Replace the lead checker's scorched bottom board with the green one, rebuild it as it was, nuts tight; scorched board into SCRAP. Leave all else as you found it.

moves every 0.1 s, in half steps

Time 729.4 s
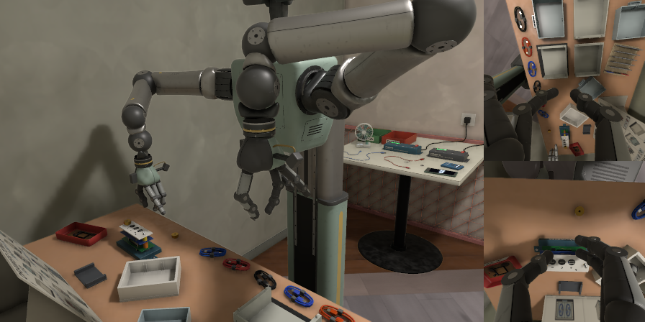C518 R413628529500600500584500446035t500473645i523525647m500526646r477600631e405530597 L506578407500600500422500438018t500518645i523397629m500483647r477397629e579496400

R538500505500414500500
R540500504500414500500e496496491
R540500504499414498500i500501500e498494488
R540502504499414498500e496496491
R538506505500416500500e496504484
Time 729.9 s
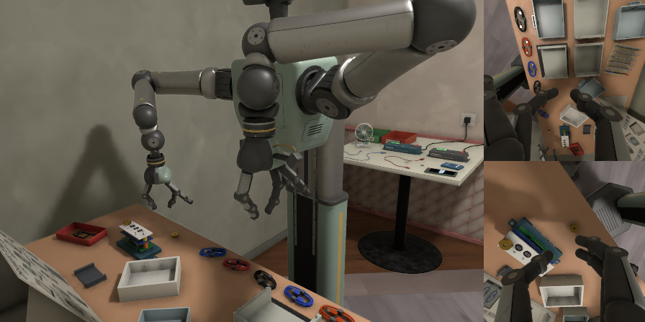C518 R423628530500600500597500523035t500473645i523526647m500526646r477600631e404529595 L506578407500600500422500438018t500518645i523397629m500483647r477397629e579496400

R538518505500416500500e495510481
R538534505499418498500e492516479
R529558504499440498500e495532481
R519580504500462500500e495552482
R508578505500482500500e499548485
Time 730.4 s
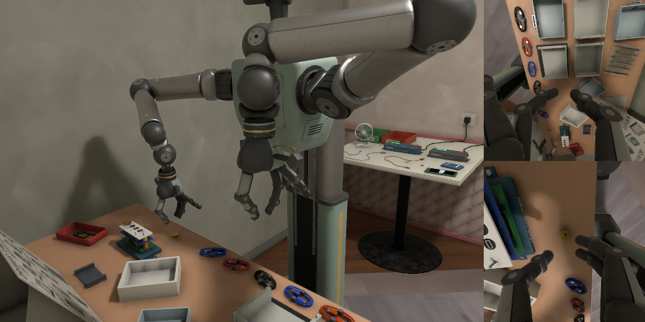C518 R430641530500600501571499570035t500473645i523526647m500526646r477600631e403537590 L507579407500600500422500438018t500518645i523397629m500483647r477397629e579496400

R503558503e500532489
R501532502498500501500
hold
hold
hold
